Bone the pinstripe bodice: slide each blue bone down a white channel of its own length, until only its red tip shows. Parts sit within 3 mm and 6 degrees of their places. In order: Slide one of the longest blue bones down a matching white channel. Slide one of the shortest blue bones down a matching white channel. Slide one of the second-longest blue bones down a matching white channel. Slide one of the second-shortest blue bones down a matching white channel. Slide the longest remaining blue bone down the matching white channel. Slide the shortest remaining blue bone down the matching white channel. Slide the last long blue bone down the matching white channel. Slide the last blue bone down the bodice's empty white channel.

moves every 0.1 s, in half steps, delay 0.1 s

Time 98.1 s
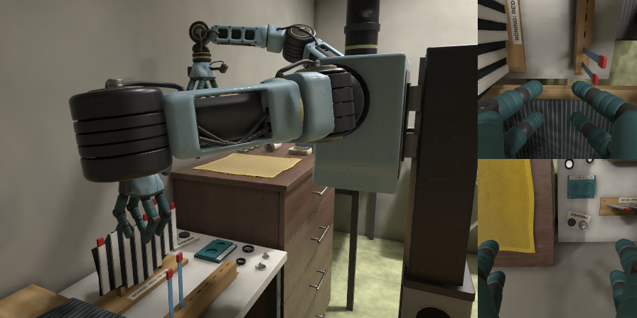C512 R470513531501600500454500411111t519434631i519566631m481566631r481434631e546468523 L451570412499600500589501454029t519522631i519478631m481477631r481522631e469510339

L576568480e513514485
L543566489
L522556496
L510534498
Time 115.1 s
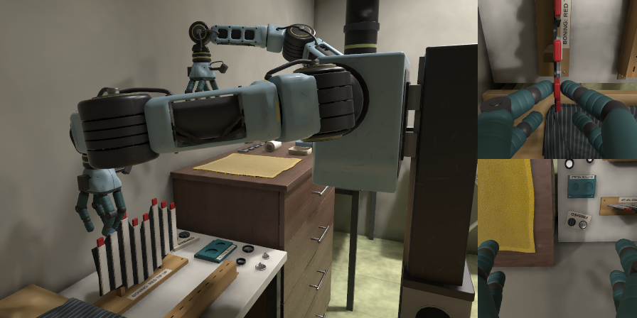C512 R470513531501600500454500411111t519434631i519566631m481566631r481434631e546467524 L422571429500600500589500454007t519511632i519488631m481475631r481525631e460512362

L522382489t500526500i500476500m500480500r500520500
L537384480t500520499m500487499r500513499
L559396470m500496499r500504499
L574410462m500504500r500496500
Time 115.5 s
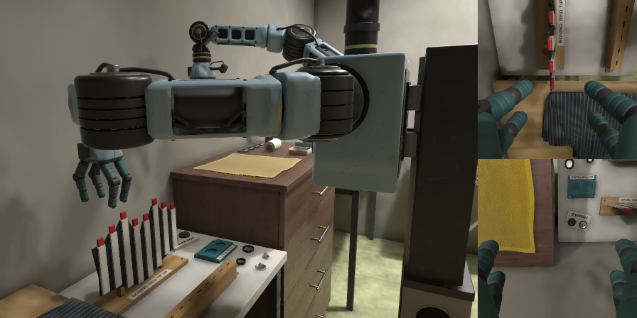C512 R470513531501600500454500411111t519434631i519566631m481566631r481434631e546468524 L426553427499600500589501454053t519536631i519466632m481459631r481542631e461505359

L576430462
L567448466r500497500
L544468477
hold
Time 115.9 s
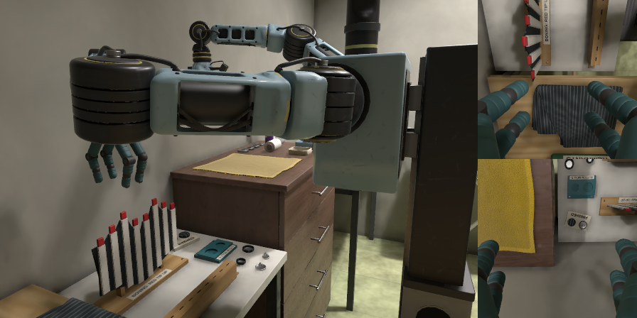C512 R470513531501600500454500411111t519434631i519566631m481566631r481434631e546468524 L436543421499600500589501454058t519537631i519464631m481463631r481538631e463502351

L511494496
hold
hold
hold
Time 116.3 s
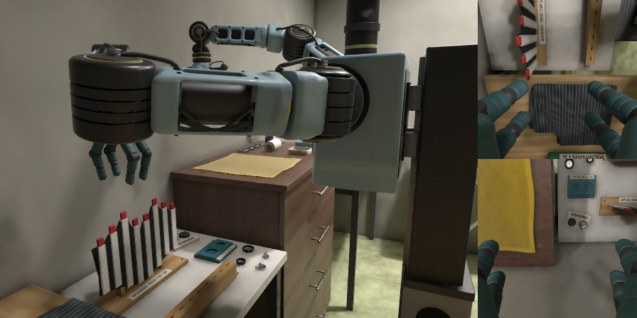C512 R470513531501600500454500411111t519434631i519566631m481566631r481434631e546468524 L438541421500600500589500454058t519537631i519464631m481463631r481537631e464501350

hold
hold
hold
hold
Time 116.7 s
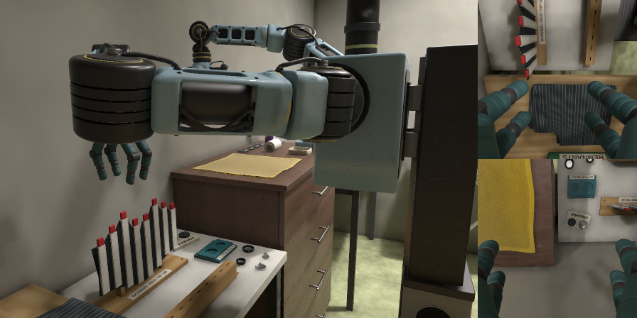C512 R470513531500600500454500411111t519434631i519566631m481566631r481434631e546468524 L438541421500600500589500454058t519537631i519464631m481463631r481537631e464501350

hold
hold
hold
hold
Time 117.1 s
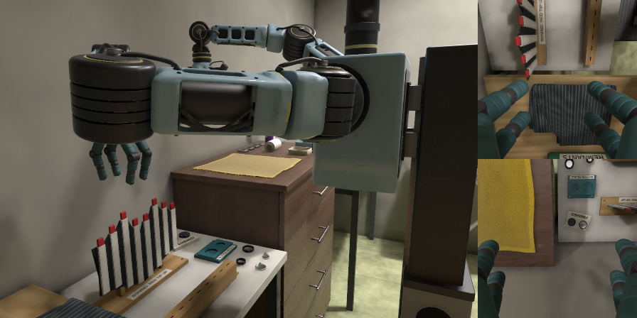C512 R470513531501600500454500411111t519434631i519566631m481566631r481434631e546468524 L438541421500600500589500454058t519537631i519464631m481463631r481537631e464501350

done
